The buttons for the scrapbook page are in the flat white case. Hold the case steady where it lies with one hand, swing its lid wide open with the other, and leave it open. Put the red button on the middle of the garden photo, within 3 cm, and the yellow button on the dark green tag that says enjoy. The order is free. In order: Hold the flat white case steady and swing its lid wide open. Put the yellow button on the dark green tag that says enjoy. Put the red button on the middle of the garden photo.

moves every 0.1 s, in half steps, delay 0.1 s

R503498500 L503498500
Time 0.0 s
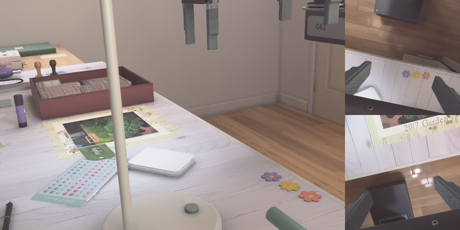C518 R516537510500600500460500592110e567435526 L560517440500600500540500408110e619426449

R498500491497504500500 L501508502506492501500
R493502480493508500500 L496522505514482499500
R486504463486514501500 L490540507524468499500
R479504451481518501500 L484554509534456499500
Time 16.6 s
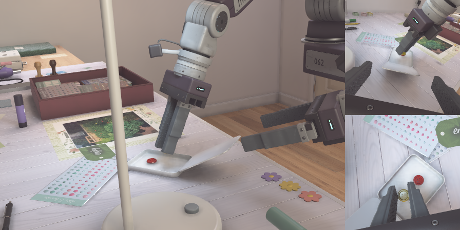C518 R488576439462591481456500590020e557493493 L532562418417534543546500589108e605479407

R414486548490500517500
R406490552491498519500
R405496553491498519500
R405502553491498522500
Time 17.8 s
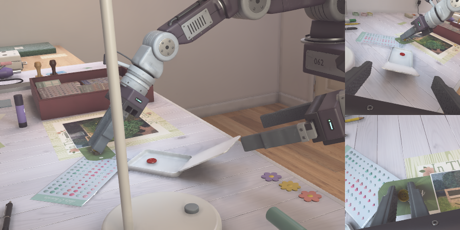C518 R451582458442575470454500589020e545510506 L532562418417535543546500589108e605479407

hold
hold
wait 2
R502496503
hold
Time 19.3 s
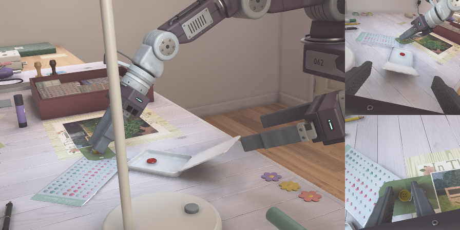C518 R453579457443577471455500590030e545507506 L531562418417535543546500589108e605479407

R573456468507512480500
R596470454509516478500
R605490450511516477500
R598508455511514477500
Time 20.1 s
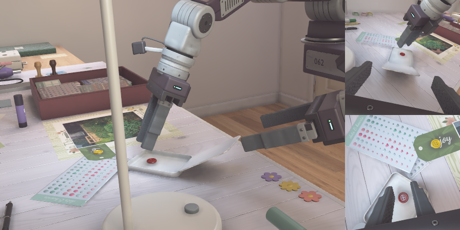C518 R481576443459591488470500596030e556500493 L532562418417535543546500589108e605479407

hold
R502498503
hold
hold
R503506500
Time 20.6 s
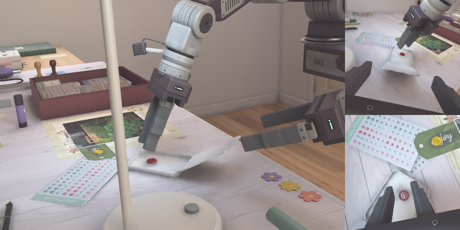C518 R481576443460591487470500595030e556500493 L532562418417535543546500589108e605479407

R502514499
R502522499
R503528500
R501526502
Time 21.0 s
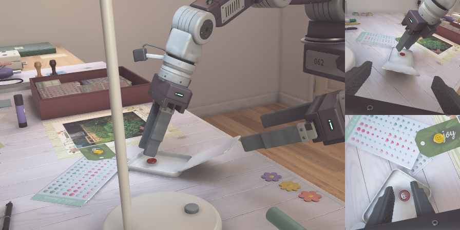C518 R481580443460591488470500595030e555502493 L532562418417535543546500589108e605479407

R502518503
R502510503
hold
hold
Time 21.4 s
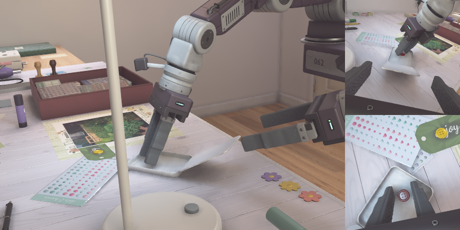C518 R481583443460591488470500595030e555505492 L532562418417535543546500589108e605479407

R501498502500500500496
hold
hold
R502498503498500501496
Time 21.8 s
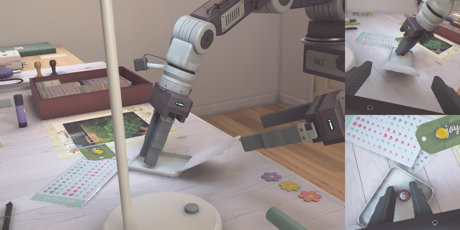C518 R481583443460591488470500595026e555505492 L532562418417535543546500589108e605479407

hold
R502498503500500500496
hold
R502498503500500500496
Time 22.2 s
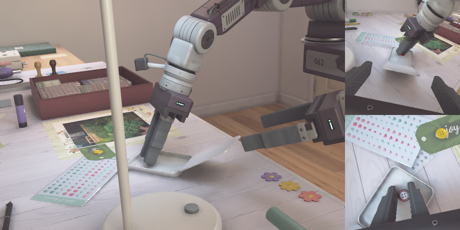C518 R481583443460591487470500595021e555504492 L532562418417535543546500589108e605479407

hold
R501488502
R501478502
R502466503
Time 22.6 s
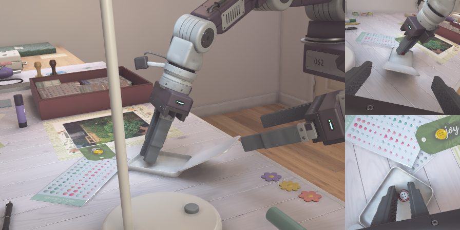C518 R481582442459591487470500595020e555504492 L532562418417535543546500589108e605479407

R502462503
R502472503
hold
hold
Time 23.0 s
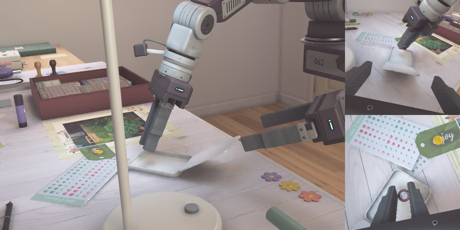C518 R482576443460591487470500595020e556500493 L532562418417535543546500589108e605479407

hold
R500498503
R499498506
R491494524
R479490545500502500500
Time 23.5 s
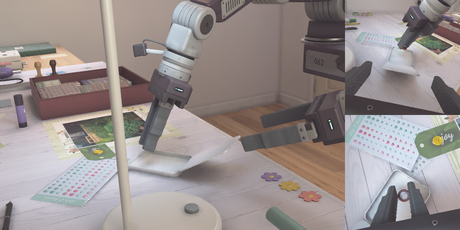C518 R481576443460591487470500595020e556500493 L532562418417535543546500589108e605479407

R465490571
R455490588500504500500
R452492597
R452494597500504500500
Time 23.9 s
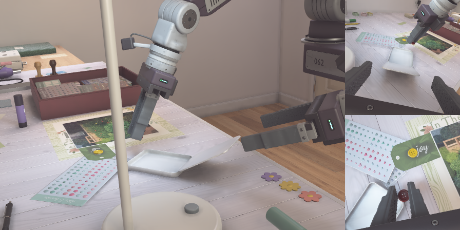C518 R473575458459591488472500596020e552495499 L532562418417535543546500589108e605479407

R452496597
R452500597501504502500
R451502596
R451506596500504503500
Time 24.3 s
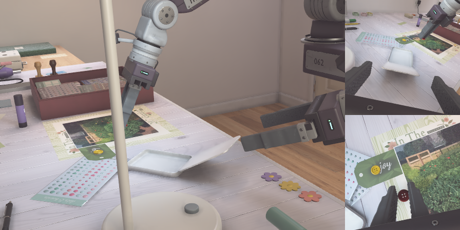C518 R462574478459590489474500597020e547493510 L532562418417535543546500589108e605479407

R451510596
R455516590
R463524572501502502500
R477530549
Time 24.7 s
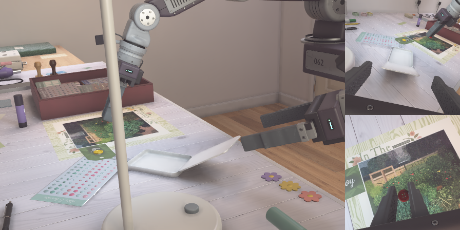C518 R452577497458590489475500597020e541499520 L532562418417535543546500589108e605479407

R489528526
R498520507
R501512502
R503506500
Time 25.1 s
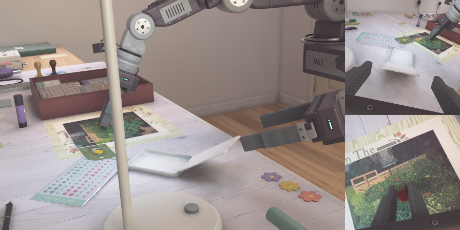C518 R450583501458590490476500597020e539506523 L532562418417535543546500589108e605479407

R503502500
hold
hold
hold
R503498500498502501510
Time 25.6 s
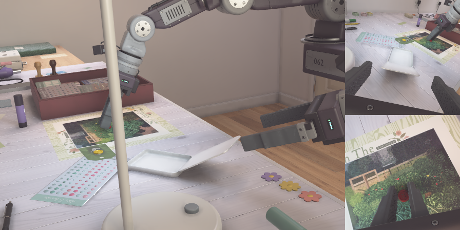C518 R450584501458590490476500597020e539507523 L532562418417535543546500589108e605479407

hold
R504498502500500500500
hold
hold
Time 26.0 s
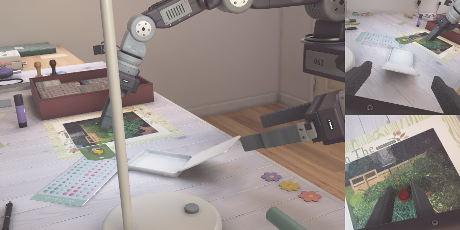C518 R450584501458590490476500597030e539506523 L532562418417535543546500589108e605479407

hold
R503488500
R506470501
R515448504
R530432507
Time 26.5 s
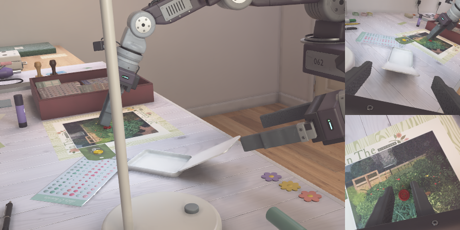C518 R450580501457590490476500597030e539504523 L531562418417535543546500589108e605479407

R544426510
R554430512
R555442514
R549456513
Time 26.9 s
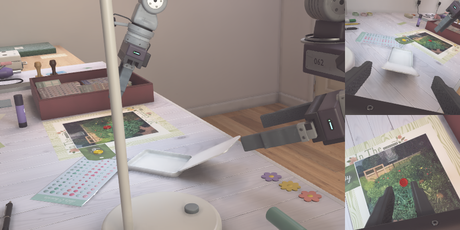C518 R460565504457589490476500597030e547480525 L532562418417534543546500589108e605479407

R534474509
R515488504
hold
hold
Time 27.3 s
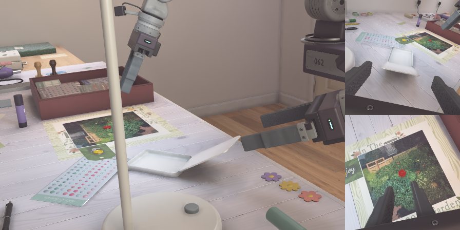C518 R464561505457590490476500597030e551474526 L532562418417535543546500589108e605479407

hold
hold
hold
hold
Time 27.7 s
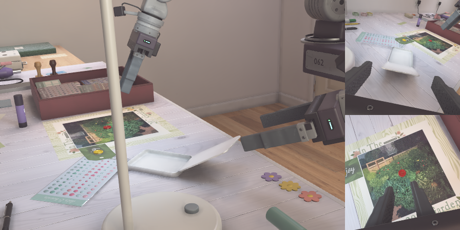C518 R464561505457590490476500597030e550475525 L532562418417535543546500589108e605479407

hold
hold
hold
hold
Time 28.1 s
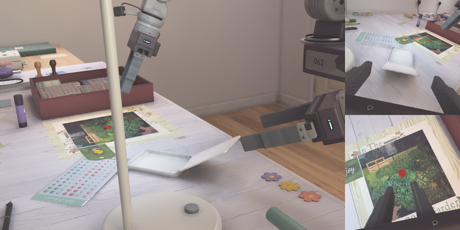C518 R464561505458590490476500597030e550475525 L532562418417535543546500589108e605479407

done
